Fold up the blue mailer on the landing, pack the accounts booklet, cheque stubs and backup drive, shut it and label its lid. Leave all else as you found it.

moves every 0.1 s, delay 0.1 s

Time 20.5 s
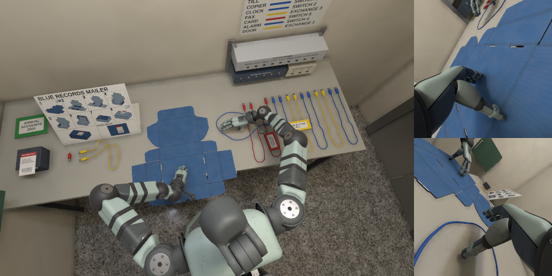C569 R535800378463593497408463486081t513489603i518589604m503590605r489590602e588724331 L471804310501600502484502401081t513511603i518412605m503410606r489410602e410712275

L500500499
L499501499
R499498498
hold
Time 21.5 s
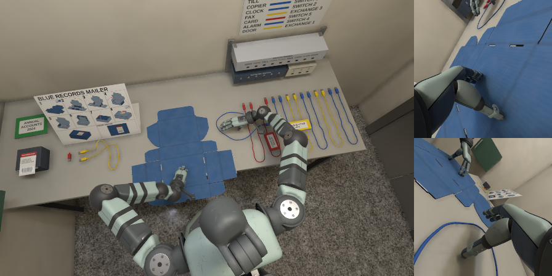C569 R534799377463593497408463486081t513490603i518589604m503590605r489590602e588724331 L471804310501600502484502401081t513511603i518412605m503410606r489410602e410712275

Rt545567474i504525483m500532486r497520490
Rt514575461i504522482m500530483r497523486
Rt489557467i502514486m500516490r497516489
Rt482532481i501507492m500508493r498512489
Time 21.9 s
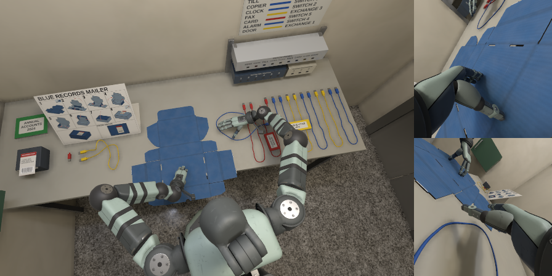C569 R534799377463593497408463486050t567554582i521612590m503620594r487609593e588724331 L471804310501600502484502401081t513511603i518412605m503410606r489410602e410712275

Rt490512492m501504496r499507493
Rt493505498i500503497
R499507497t495502500m500502498r500502498 L500500498503500500500
R498522495t496502500m500501499 L501501497509500501500
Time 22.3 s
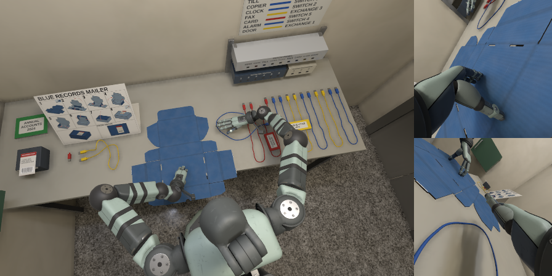C569 R534799377463593497408463486025t551585563i522618585m504628587r485621583e588724331 L471804310501600502484502401081t513511603i518412605m503410606r489410602e410712275

R496529494500501500500i501502497 L501501496512501501500e494521490
R494525495i501502497 L500501496512501502500e497527491
R493521495 L499502496511500502500e502531494
R490517495t501500500i500501498 L498502497511500502500e507535496
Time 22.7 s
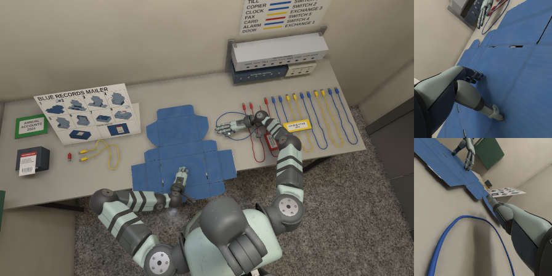C569 R533810376463593497408463487025t547587563i523620583m504629586r485621582e584734329 L472804310499599517483516403081t512511603i518412605m503410606r489410602e408720272

R487514496 L498502497512500502500t501500500e509541493
R482508496 L498502497510500502500
R475502494t498501500
R471499494t497501500
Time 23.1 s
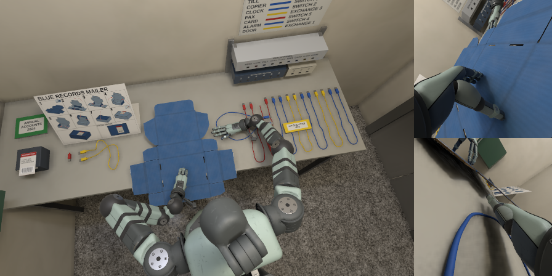C569 R527817375463593497408463487025t548587563i522619584m504629586r485621582e578741327 L471805309497595531484530406081t513511603i518412605m503410606r489410602e411734269

R471499494
R471498494t499500500
R472498494t501500500 L500500499t498498501
R472498494
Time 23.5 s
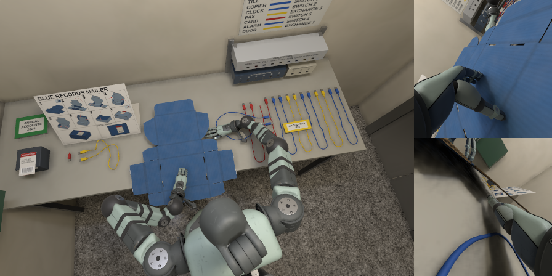C569 R514817373463593497408463487024t545588563i522619584m504629586r485621582e573739329 L471805309496595532484531406081t514512603i518412605m503410606r489410602e412735269

R472498493t501500500
R472499493
R472499494t501500500
R479499495 L501500500498500499500
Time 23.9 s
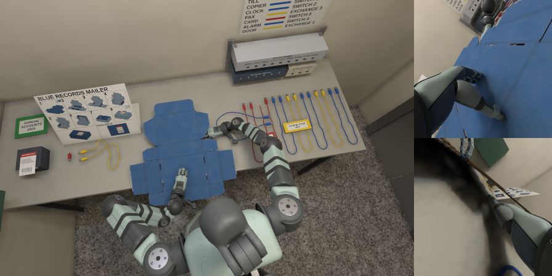C569 R502817371463593497408463487024t547587563i522619584m504629586r485621582e566738330 L471805309496595532484531406081t513511603i518412605m503410606r489410602e412735269

R492500497t501500500 L502500501493500498500e497469512
R500501499 L501500501490500498500t498498501e496457514
R501501499 L501501501489501498500e496457510
R501501499t499500500 L500501501489501498500e498464507
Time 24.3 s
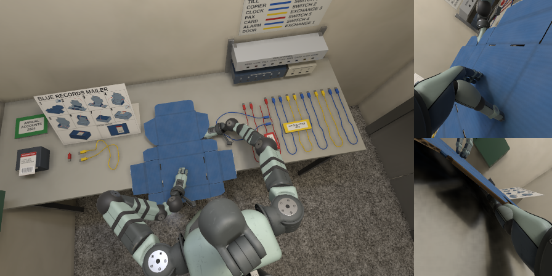C569 R496817370463593497408463487024t548587563i522619584m504629586r485621582e562740329 L471805310499597524484523404081t512511603i518412605m503410605r489410602e411725273

L499501500488500499500
R500500499 L498502500486500499500t501500500e503478507
R500500499 L497503501484500498500
L497504500488500499500m502501501
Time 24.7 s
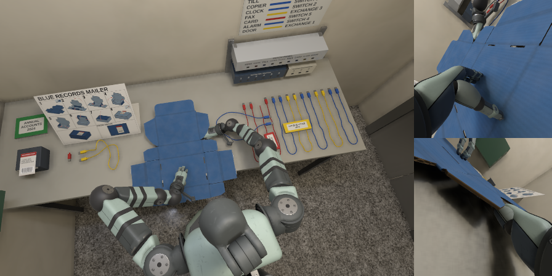C569 R496818370463593497408463487024t546587563i522619584m504629586r485621582e561741328 L471804310501600508483508402081t511509604i518412605m503410605r489410602e410712276

Lt501501500
L499506498496500500500
R500498499
L499506497
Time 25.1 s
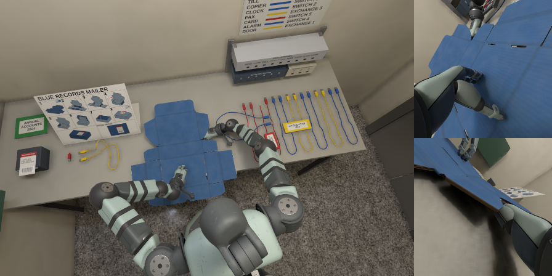C569 R496819370463593497408463487024t547587563i522619584m504629586r485621582e561741328 L471804310502600499484500401081t512510603i518412605m504410604r489410602e412709277

Lm499500502
L499509497
L499511497
L499512497
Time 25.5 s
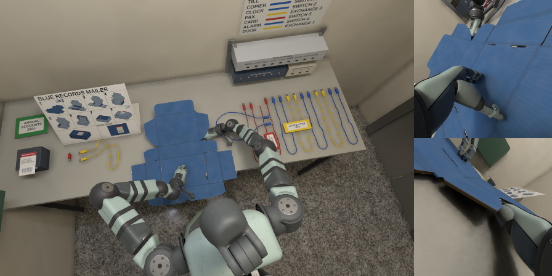C569 R496819370463593497408463487024t547587563i522619584m504629586r485621582e561741328 L471804310502600500484500401081t513510603i518412605m504410605r489410602e412709277

Rt501500500 L499511497
Ri500502497
Rt500501500
hold
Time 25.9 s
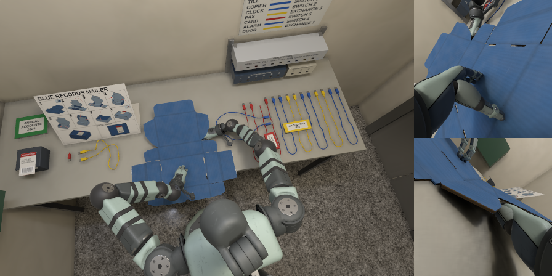C569 R496818370463593498408463487025t548587563i522619583m504629586r485621582e561742328 L471805310502600501484501401081t513510603i518412605m504410605r489410602e412710277

Lm499500502
R500498500t501500500
R501490495t501500500 L498512497
R502481490 L498513497
R503478485t501500500
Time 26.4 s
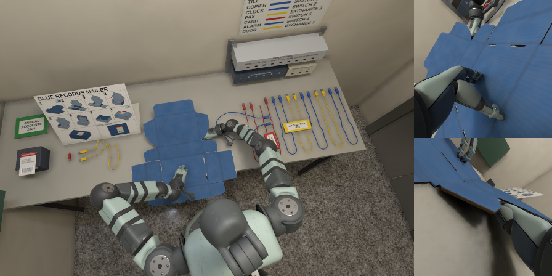C569 R496817369463593498408463487024t548587563i522619584m504629586r485621582e563739329 L471805310502600501484501401081t513510603i518412605m503411605r489410602e412710277

R503480482t501500499e519465510
R503484478499500500500e516472507 L498513497
R504488475499500500500t502501497 L498514497m500499503
R505493474499500499500
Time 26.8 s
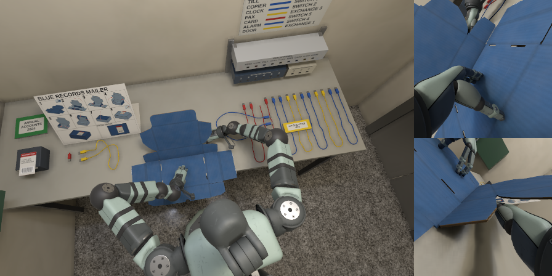C569 R498809362463593498408463488024t543587565i522619584m504629586r485621582e570724334 L471805311502600502484502401081t513511603i518412605m503411605r489410602e412710277

R505499473500499497500t506500497 Lm500498503
R505505474500499496500t507499497
R505509476500499495500t508499497 Lm500497502
R504508484
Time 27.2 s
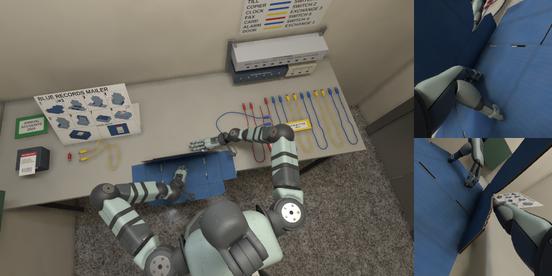C569 R499808351466594498407466488022t541589563i522619584m504629586r485621582e572717335 L471805311502600502484503401081t513511603i518412605m503411605r489410602e412711277

R502504494t510497498
R498499509500499502500t510497499
R495495524499499505500t512496500
R496498532499499504500t509496500 L498514497m500497501
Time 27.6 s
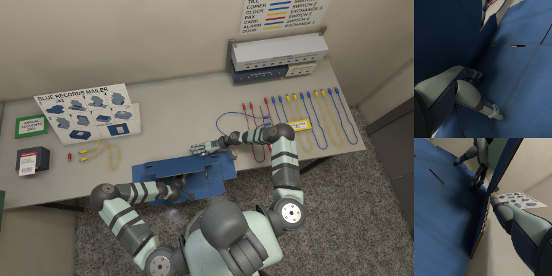C569 R500808349467594498406467488022t544589560i522619583m504629586r485621582e572716335 L471805310502600502484503401081t513511603i518412605m503411605r489410602e412711277

R500502534500500502500t507496501
R518497528 Lm500497501
R536490520t502498502
R530491511
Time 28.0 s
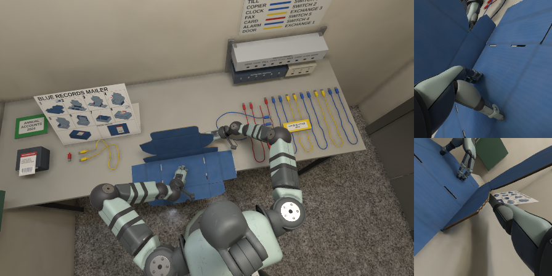C569 R502807362463593497408463488026t552586561i522619583m504629586r485621582e572722335 L471805310502600502484502401081t513511603i518412605m504411605r489410602e412711277

R511497503t499500501
Rt496501500
Rt495502500i500501499 Lm500497502
Rt496502500i500501498
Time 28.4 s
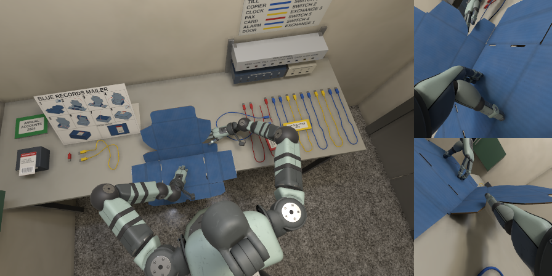C569 R510804365463593498408463488026t551585562i522619583m504629586r485621582e577720334 L471805310502600502484502401081t512511603i518412605m503410605r489410602e412711277

Ri501502497 L498514497
R500501501
R500502502i501502497
hold
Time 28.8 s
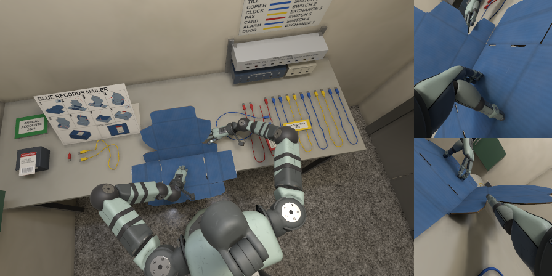C569 R510805365463593498408463488024t547587563i522619584m504629586r485621582e577720334 L471805310502600502484502401081t513511603i518412605m503410605r489410602e411711277

Rt499500500
hold
R500500501i500501498 Lt501500500
R506500503i500502497
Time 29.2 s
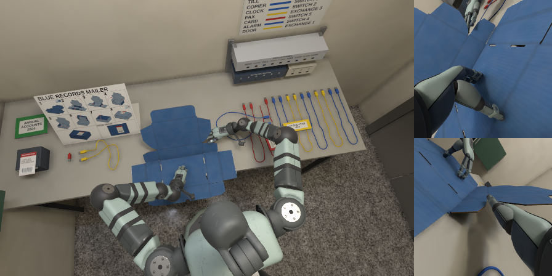C569 R510805365463593498408463488024t546587563i522619584m504629586r485621582e577721334 L471805310502600502484502401081t513510603i518412605m503410605r489410602e411711277

R526500508
R545500512
R552499513 Lm500497502
R551499509500500501500 L498513498
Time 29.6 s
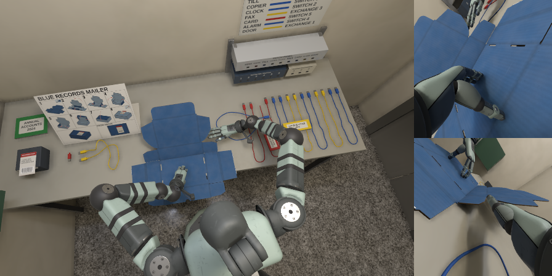C569 R524804369463593498408463488024t546587562i522618584m504629586r485621582e582721333 L471805310502600502484503401081t513511603i518412605m503410605r489410602e411711277

R546500496 L498508497496500500500
R539500480500502501500e532486490 L498504497498501500500
R527499463500503501500e531476490 L498500500498505500500
R519499451500503501500e527477489 L497497502499508500500t499500500
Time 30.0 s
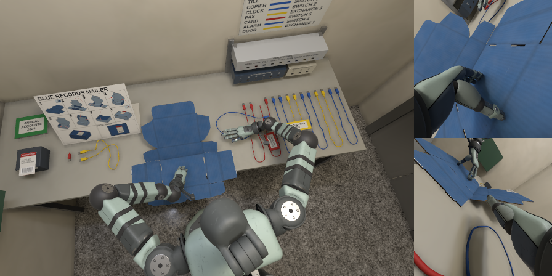C569 R543805364462592499408462490024t546587562i522618584m504629586r485621582e595720329 L471805310502600503483503402081t514511603i518412605m504409607r489410602e411711276

R516498447500503502500 L497497505500511499500m499500500
R515498446499503502500 L496497505500513499500m500502499
R515499447499503501500 L495498506500513500500m500503498
R516500448500503501500 L495499507500513500500
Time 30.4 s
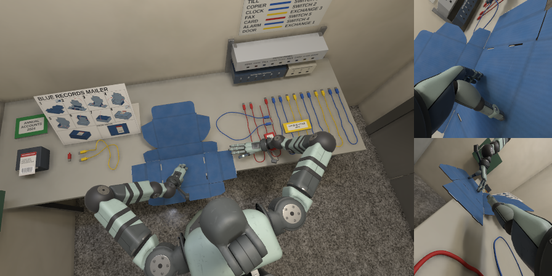C569 R549804341459591500409459495024t546587562i522619584m504629586r485621582e607710324 L469804313503600503466504406081t513511603i518412605m503409606r489410602e409708274

R516500448500503502500 L496499507499513500500
R514500448499503502500 L496499507500513500500
R512502447499503501500 L495499507500513500500e499499498
R508505447500502501500i500500499 L494499507500513500500
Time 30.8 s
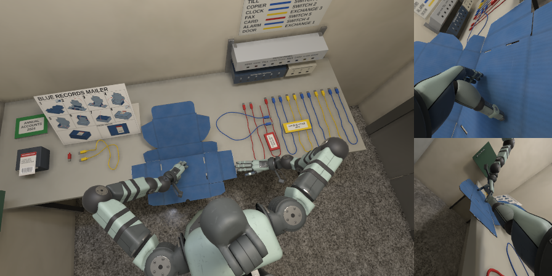C569 R556804318457590502410457500024t546587562i522619584m504629586r485621582e615708317 L468803316503600502448503415081t513511603i518412605m503410605r489410602e408705273

R500510448 L495499507500513500500
R494515449 L496499507500514500500
R491517450i500503496 L496499508500513500500
R489518452 L495499508501513500500
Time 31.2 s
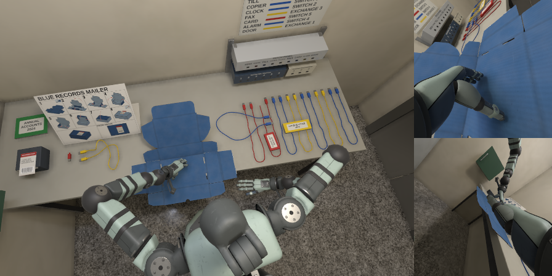C569 R555810296457590503410457501023t546587562i522617586m504629586r485621582e619715313 L466803320503600501431503428081t513511603i518412605m503410605r489410602e409703273

R484519454 L495500507501513500500
R477520460 L496501506500512501500
R465521474 L496503504500510501500
R456521487 L497505503500507500500
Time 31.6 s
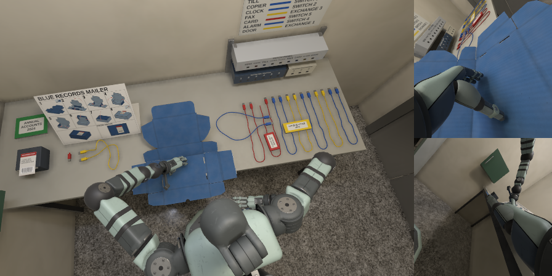C569 R547818278457590503410457500024t546587562i522618585m504629586r485621582e615733311 L464803324502600502419503442081t513511603i518412605m503410605r489410602e411702276

R451520494 L499507501
R451518498 L500507500
R450514502 L500507499500500500500
R450508508 L499508498
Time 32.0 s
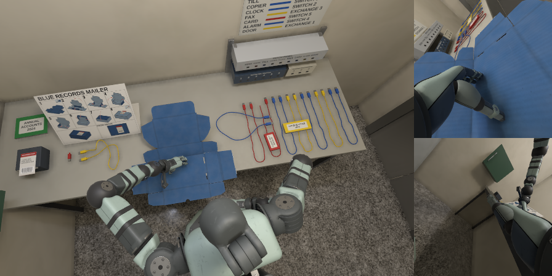C569 R525827277457590503410457500024t546587562i522618585m504629586r485621582e600749314 L463805325503600502416504446081t513511603i518412605m504411605r489410602e412704277

R451502515e469505509 L499508498
R457498517 L499508498m499499501
R476498510 Lt500498501
hold
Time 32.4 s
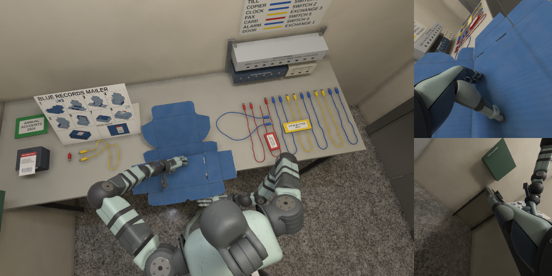C569 R505828283457590503410457500024t546587562i522618584m504629586r485621582e586753317 L463805325504600503416504446081t513512603i518412605m504411604r489410602e412704277

Lt500497501m499498502
Lt500497501
hold
Lt500497501
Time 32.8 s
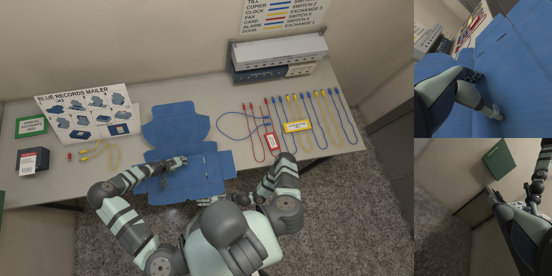C569 R505828283457590503410457500024t546587562i522618584m504629586r485621582e584753318 L463805325504600503416505446081t512511603i518412605m503411605r489410602e412704277

R501499500
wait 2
Lt501497501
L499510497
L499511497m499499500
L499512497
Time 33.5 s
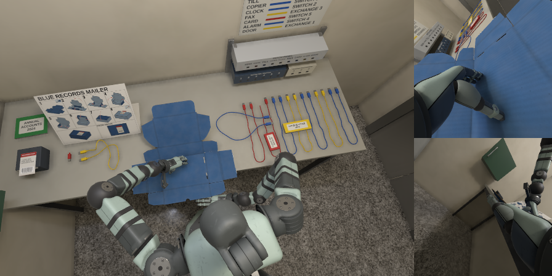C569 R505828283457590503410457500024t546587562i522619584m504629586r485621582e585753318 L463805325504600503416505446081t512511603i518412605m503410606r489410602e412704277

L499513496
hold
hold
R494490500
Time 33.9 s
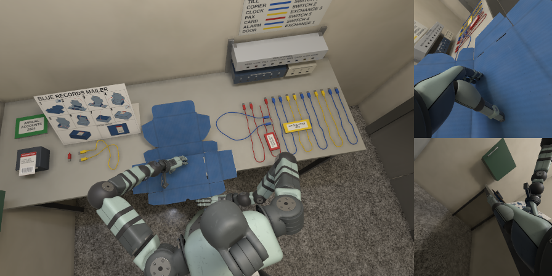C569 R506828283457590503410457500024t546587562i522619584m504629586r485621582e585753318 L464805325503600503416505446081t512512603i518412605m503410605r489410602e412705277

R488480500i500500499 Lt501495502
R489475502 Lm500499501
R493473505
R496473509i500500499 Lt502495502
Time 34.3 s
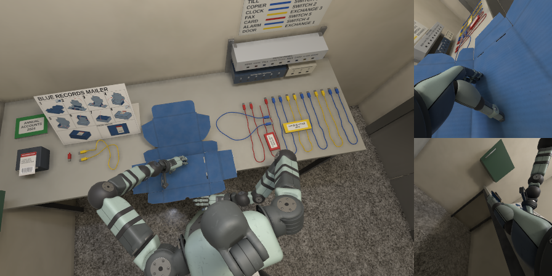C569 R502820283457590503410457500023t546587562i522617586m504629586r485621582e584750320 L464805325503600503416505446081t512512603i518412605m503410605r489410602e412705277

R497474512i501504496
R497477517r499502498
R496482521 Lt502494502
R496487524r498503497e505480508
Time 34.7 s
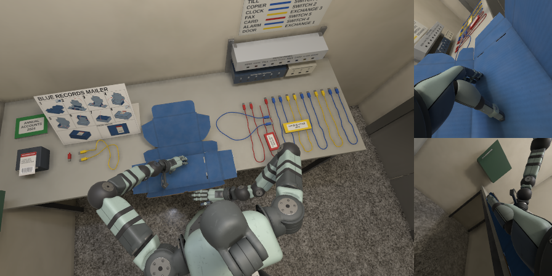C569 R501810289457590503410457500024t546587562i522619583m504629586r487620584e585741325 L464805325503600503416505446081t512511603i518412605m503410605r489410602e412705277

R496492527500501500500i500500499r497502497
R495498528r496504495 Lm500500502
R495504528
R495510527i500500499
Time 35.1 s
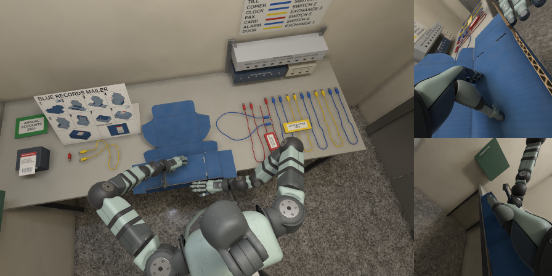C569 R499808299457590503410457500024t546587562i522618585m504629586r490620583e586734328 L464805325503600503416505446081t513511603i518412605m503410605r489410602e412705277

R496513524i500500499r494503496 L499513496
R498510516i500503496r494502497
R500503505r493501499 Lm500500501
R503495490r493499501
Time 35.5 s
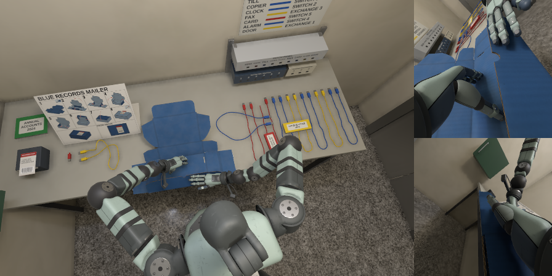C569 R497811307457590503410457500023t546587562i522617586m504629586r489625578e584732330 L463805325504600503416505446081t513511603i518412605m503410606r489410602e412705277

R505489478r493498501
R506492471r493497503
R509497469e508514492 Lt501494502
R520498473r497497504e518512489
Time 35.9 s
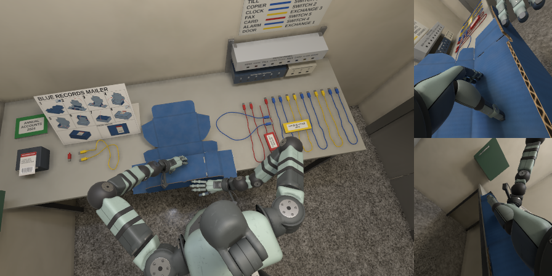C569 R499808297457590503410457500024t546587562i522618585m504629586r482624579e586734329 L463805325504600503416505446081t513511603i518412605m504410606r489410602e412705277

R533498479r498498502e529503488 Lt501493502
R543496484r499498502e537494486
R548494488r504500501e543486483
R549494490r505500500
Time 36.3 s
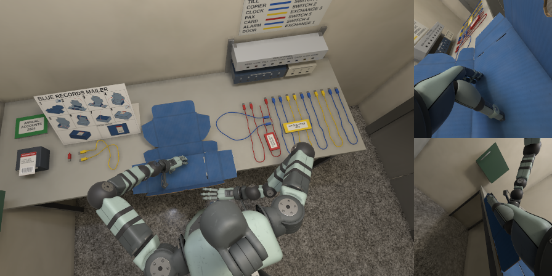C569 R515806287457590503410457501024t546587562i522618585m504629586r480621582e598735323 L464805325504600503416505446081t513511603i518412605m504410605r489410602e412705277

R546495490 Lm499501500
R528496494
Rr501499500
Rr500502497 Lt502492502
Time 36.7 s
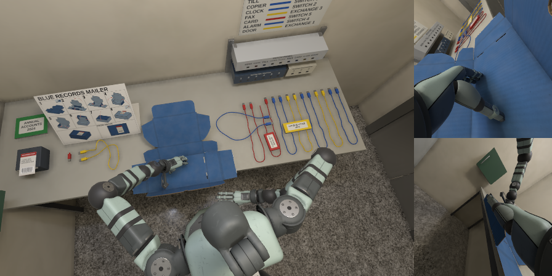C569 R531804284457590503410457501024t546587562i522618585m504629586r485619585e613728315 L464805325503600503416504446081t512512603i518412605m503410605r489410602e412705277

Rr500503496 Lm500500501
L498513496t502491503
Lm500500502
R499501500 Lt502490503
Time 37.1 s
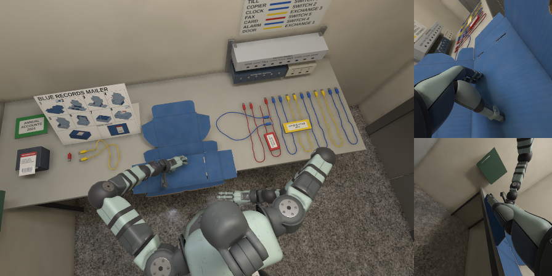C569 R530804284457590503410457501024t546587562i522618584m504629586r485619585e613728315 L464805325503600503416504446081t513512603i518412605m503410604r489410602e412705278

hold
hold
hold
R519497510r500499500
R537495520r500502497 Lm500501502
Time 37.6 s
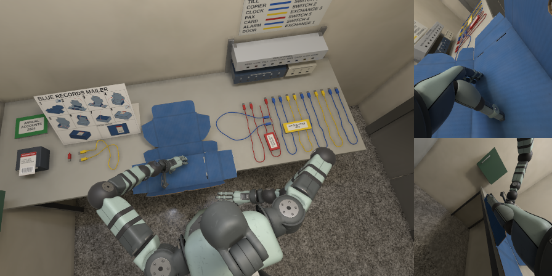C569 R530804284457590503410457501024t546587562i522618584m504629586r485619585e613728315 L464805325503600503416504446081t513511603i518412605m503410605r489410602e412705277

R538494520r500503496e533466470
R531495516e527475469
R525496514499500501500e514480484 Lt502490503
R518491522499502499500
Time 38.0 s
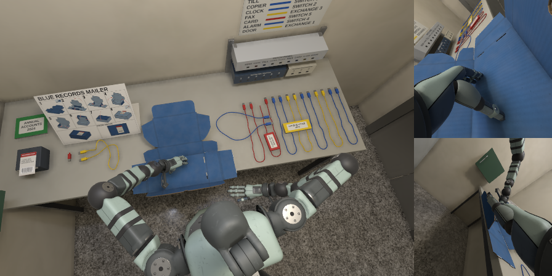C569 R545802291456590503410456501024t546587562i522619584m504629586r485619586e627714304 L464805325503600503416505446081t513511603i518412605m503410605r489410602e412705277

R511484532499504495500e485466520 Lm500501501
R494478535498507492500
R476476534498509490500i500500499
R468475533498510489500
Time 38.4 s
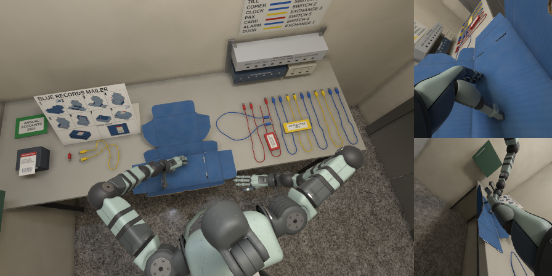C569 R549795303461592503408461508024t546587562i522619584m504629586r485619585e622701309 L464805325504600503416505446081t513511603i518412605m504410605r489410602e412705277

R466475533498509490500
R466475532499509490500i500503496
R466475532498510490500
R466475532498510490500r500499500
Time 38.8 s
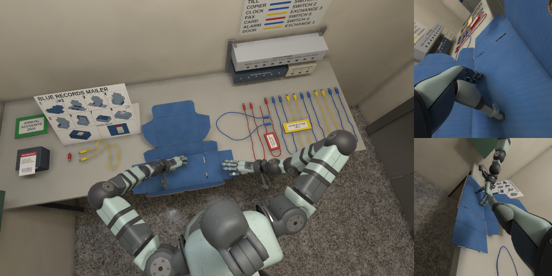C569 R536784318477597505405477522023t546587562i522617586m504629586r485619585e609687318 L464805325503600503416505446081t513511603i518412605m504410605r489410602e412705277

R467476531498509490500r500502497 Lt501491502
R478484521499507494500
R492494508 Lt501491502m499501501
hold
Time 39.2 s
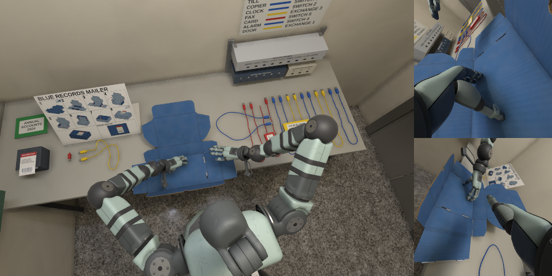C569 R523774330491599504407490535024t546587562i522618585m504629586r486618586e587669322 L463805325504600503416505446081t513511603i518412605m504410605r489410602e412704278

hold
L499513496
hold
Rt501500500r500504496 Lt501490503
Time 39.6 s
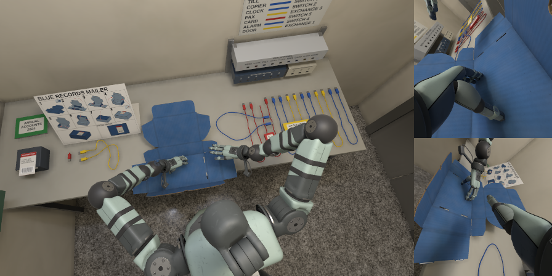C569 R523774330490599504407489535024t546587562i522618585m504629586r486619586e586669322 L464805325503600503416504446081t513512603i518412605m503410605r489410602e412704278

Rt515489504i500501499m500498501
Rt525463518i498499501m500495503r500502497
Rt515434530i497494504m500488505r502496503 Lt501490503
Rt482414531i497495504m500488503r504491505
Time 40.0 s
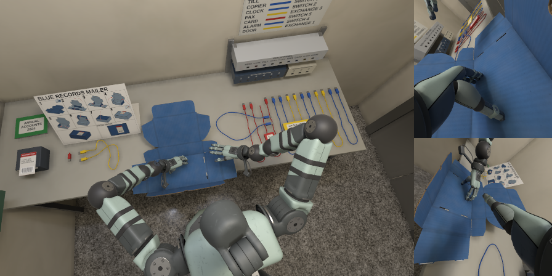C569 R523774330490599504407489535033t560576568i521618585m504626588r486622582e586669322 L464805325503600503416504446081t513511603i518412605m503410605r489410602e412704278

Rt445416513i498495503m500488501r503493503
Rt448443498i499497501
Rt469470490r501497501 Lm500502502
Rt488488492
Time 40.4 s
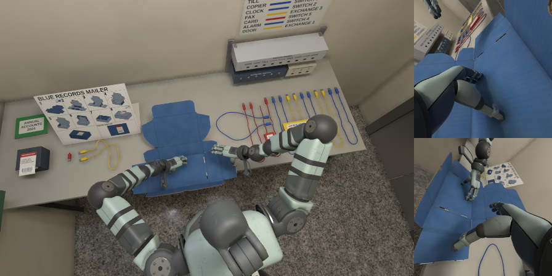C569 R523774330490599504407489535081t525480597i518611589m504611591r489613586e586669322 L464805325503600503416504446081t513511603i518412605m503410605r489410602e412704278

hold
R497501500t497499498i500498501m500499501r500498501 L498511496
R482510500499499499500t499504503i500495504m500495504r500495504 L492497493499498501500
R464521500499498498500t499508506i500492507m500492507r500492507 L485480490500496500500
